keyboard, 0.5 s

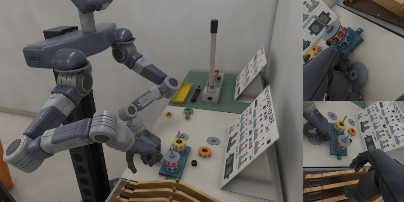R -60 532 592, -1 100 0, 80 1 60, 44, tips 15 18 124, 24 76 126, 6 77 126, -10 40 66, -22 39 59. L -40 698 811, 0 100 0, -86 0 52, 23, tips 16 -20 106, 16 -73 108, 6 -43 74, -10 -40 66, -21 -39 60. Base. Camera 697, -2 45 89, 100 5 0

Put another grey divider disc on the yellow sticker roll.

R> x1 L> x10 thumb 2 -6 0 index 1 10 0
